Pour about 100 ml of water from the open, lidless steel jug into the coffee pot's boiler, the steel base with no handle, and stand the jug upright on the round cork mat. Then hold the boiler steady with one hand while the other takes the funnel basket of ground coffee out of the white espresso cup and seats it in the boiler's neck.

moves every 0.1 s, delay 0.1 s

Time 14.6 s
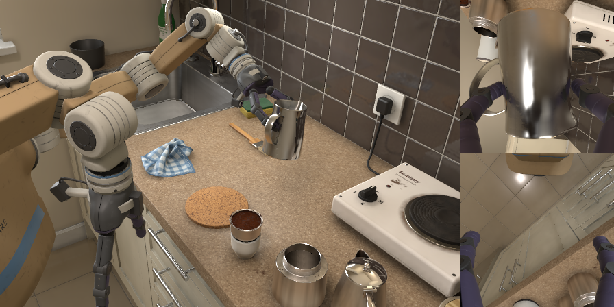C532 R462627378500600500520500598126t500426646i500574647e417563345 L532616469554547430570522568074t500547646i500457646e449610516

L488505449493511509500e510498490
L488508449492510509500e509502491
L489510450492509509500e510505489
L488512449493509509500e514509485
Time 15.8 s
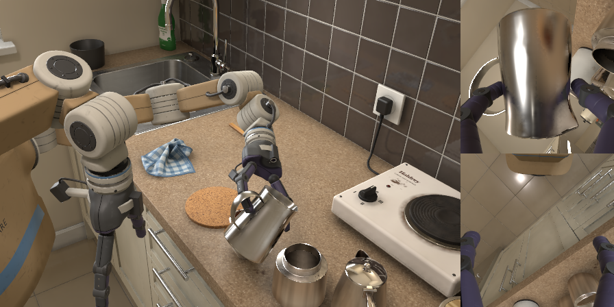C532 R462627377500600500520500598126t500426646i500574647e417563345 L518629403499530405571567520074t500547646i500457646e467619490

L495502484498502503500
hold
hold
L498498500
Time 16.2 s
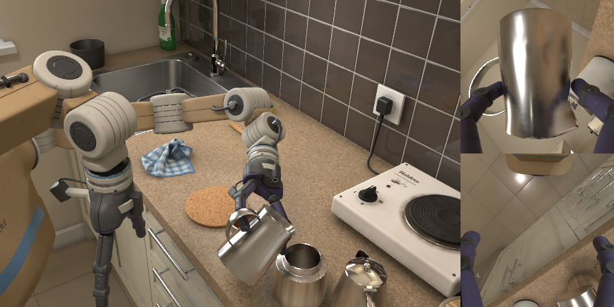C532 R462627378500600500520500598126t500426646i500574647e417563345 L517630397495527404570570516074t500547646i500457646e468620487

hold
hold
hold
L498498500
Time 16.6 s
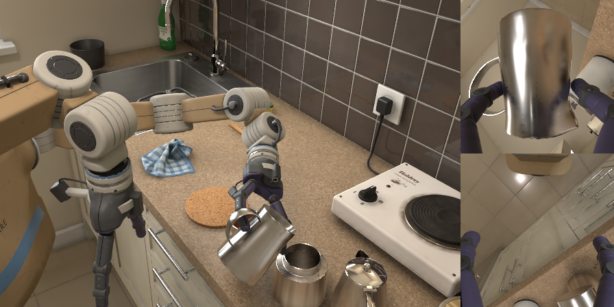C532 R462627378500600500520500598126t500426646i500574647e417563345 L517630397495527404570570517074t500547646i500457646e468620487

hold
L498498500
hold
hold
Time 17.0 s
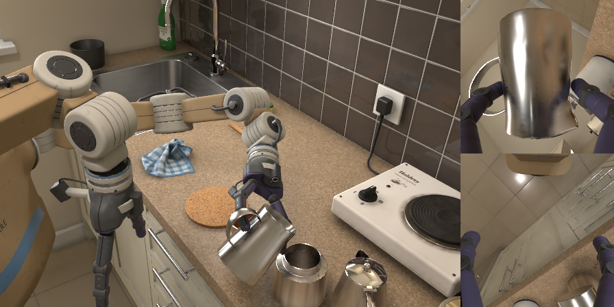C532 R462627378500600500520500598126t500426646i500574647e417563345 L517630397495527404570570517074t500547646i500457646e468620487

L500500501497500505500
L503502503495500511500
L504503503494501513500
L503501501494500513500
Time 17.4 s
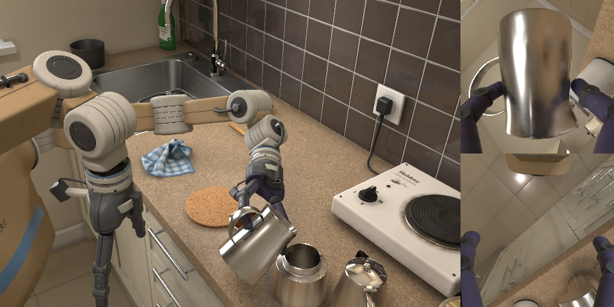C532 R462627378500600500520500598126t500426646i500574647e417563345 L518631398493523403564575514074t500547646i500457646e469620486

L501500500495500513500
L499499500495500513500
L500498500494500513500
L500498500494500512500
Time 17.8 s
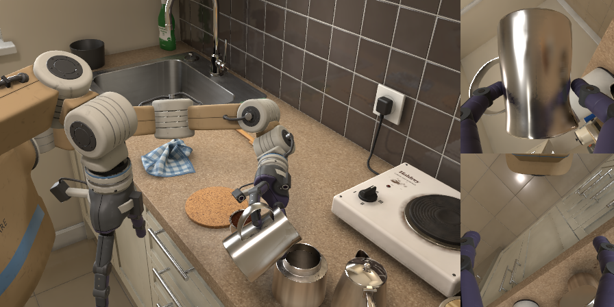C532 R462627378500600500520500598126t500426646i500574647e417563345 L520632399489513401547588506074t500547646i500457646e470621480

L499497500495500510500
L498497500496500508500
L498497499497500507500
L498497499498500506500
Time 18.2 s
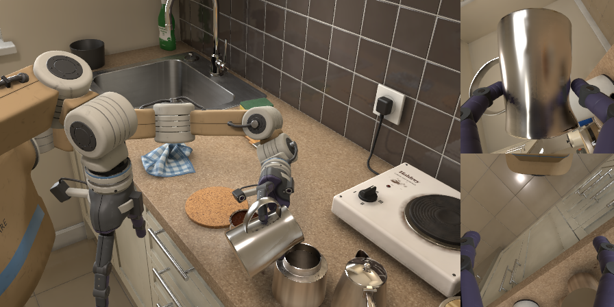C532 R462627378500600500520500598126t500426646i500574647e417563345 L521631399488505401535594500074t500547646i500457646e470621479

L499497500498500506500
L498497500497500506500
L499496500497499505500
L498496499498500505500
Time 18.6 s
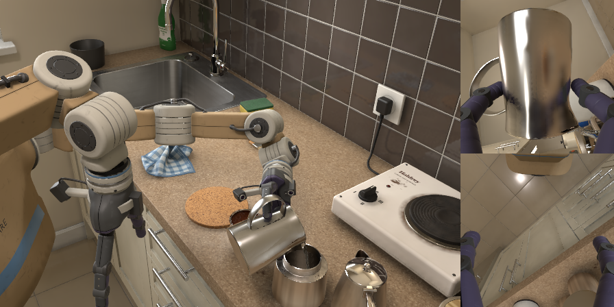C532 R462627378500600500520500598126t500426646i500574647e417563345 L521631400488500401526597497074t500547646i500457646e471621477

L498497499498500505500
L498496499498500504500
L498496500498500504500
L498497500498500503500
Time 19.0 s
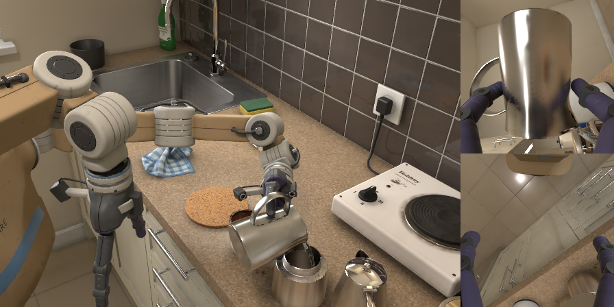C532 R462627378500600500520500598126t500426646i500574647e417563345 L522630400488496401519598494074t500547646i500457646e471622475

L497497499499500503500
L497498499499500502500
hold
L497498499500500501500
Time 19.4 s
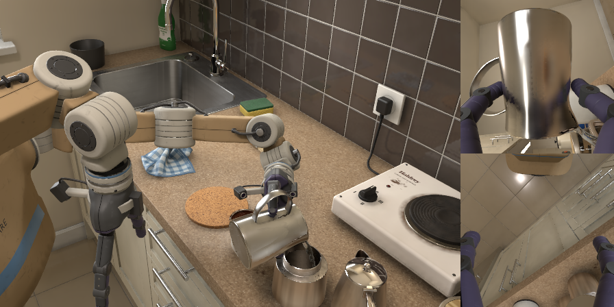C532 R462627378500600500520500598126t500426646i500574647e417563345 L522630400488494401516598492074t500547646i500457646e471622475

hold
hold
hold
hold
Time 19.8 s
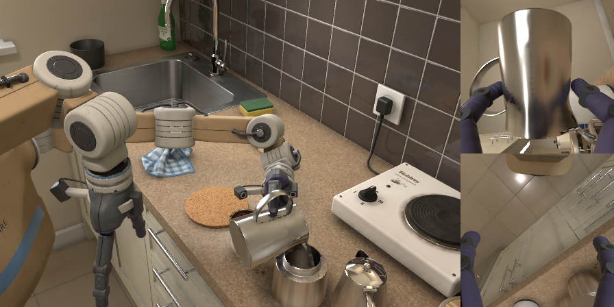C532 R462627378500600500520500598126t500426646i500574647e417563345 L522630400488494401515599492074t500547646i500457646e471622475

hold
hold
hold
hold
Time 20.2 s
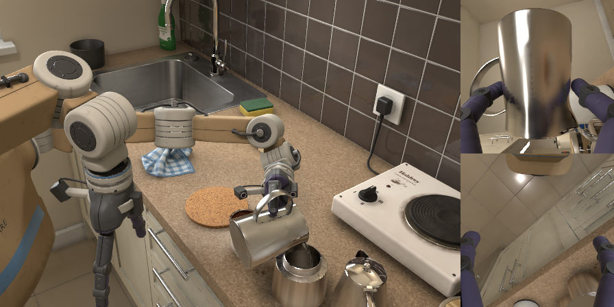C532 R462627378500600500520500598126t500426646i500574647e417563345 L522630400488494401515599492074t500547646i500457646e471622475

hold
hold
L496499499501500497500
L494500498503500493500
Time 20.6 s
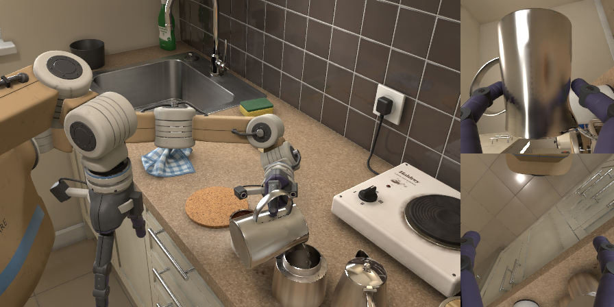C532 R462627378500600500520500598126t500426646i500574647e417563345 L522630400488494401515599492074t500547646i500457646e471622475

L493501497505499488500
L493501497506500486500
L493500498507500486500
L493499498507500485500
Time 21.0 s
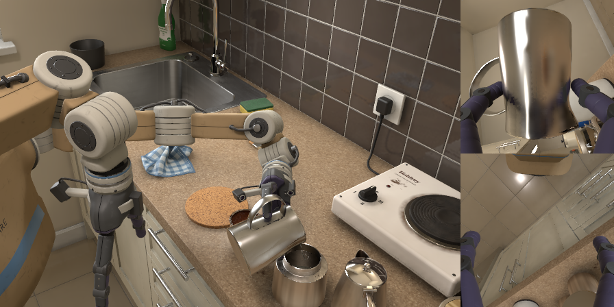C532 R462627378500600500520500598126t500426646i500574647e417563345 L521631399488504401532595500074t500547646i500457646e470621478

L493499498507500485500
L493498497507500485500
L493496497507500485500
L493495497506500485500
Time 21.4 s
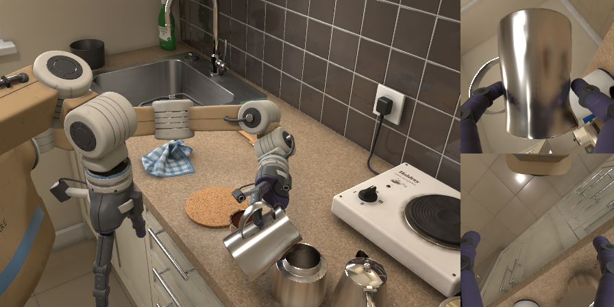C532 R462627378500600500520500598126t500426646i500574647e417563345 L519632399490517402553585509074t500547646i500457646e469620483

L492494497506500485500
L492494497506500486500
L494495498504500491500
hold
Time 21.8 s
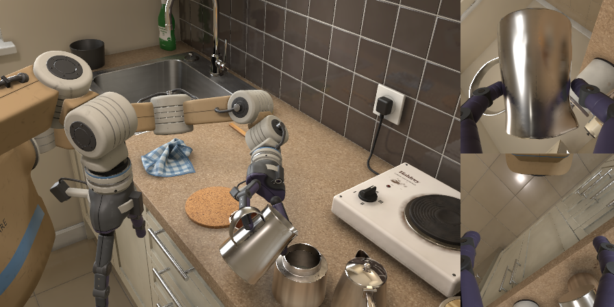C532 R462627378500600500520500598126t500426646i500574647e417563345 L517631398494526404568572515074t500547646i500457646e468620486

hold
hold
hold
hold
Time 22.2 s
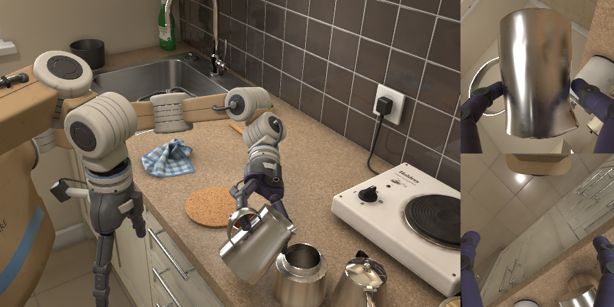C532 R462627378500600500520500598126t500426646i500574647e417563345 L517630398495527404570570516074t500547646i500457646e468620487

hold
hold
L486499511502500495500
L473500523505500490500
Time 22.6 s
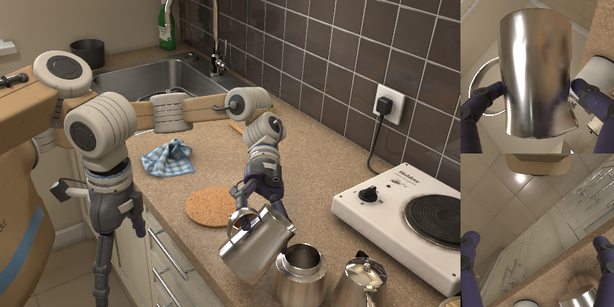C532 R462627378500600500520500598126t500426646i500574647e417563345 L517630398495528404570569516074t500547646i500457646e467621490

L464501533506500487500
L460501537507500485500
L459501537507501484500
L459501537507501484500
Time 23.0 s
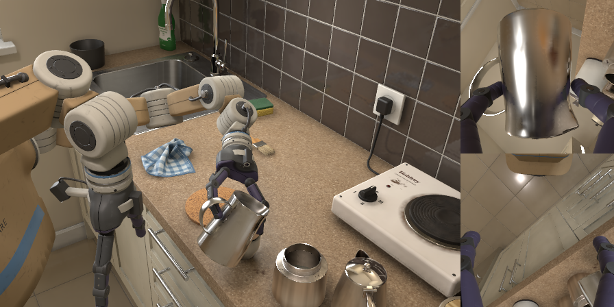C532 R462627378500600500520500598126t500426646i500574647e417563345 L502632413503537407582552523074t500547646i500457646e455625510

L461501538507501484500
L463502541507501484500
L477506545507501486500
L493509549506501488500
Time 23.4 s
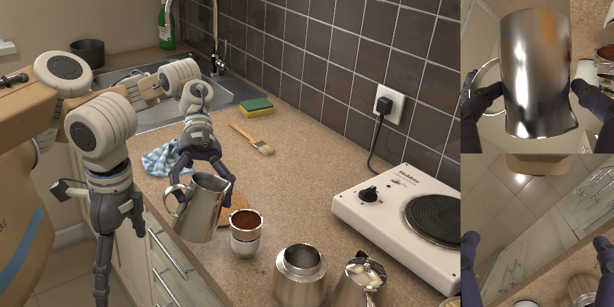C532 R462627378500600500520500598126t500426646i500574647e417563345 L489633428512544411591531527074t500547646i500457646e440623523

L505511551505501489500
L509512552505501489500
L509512549505500489500
L509511544505500491500
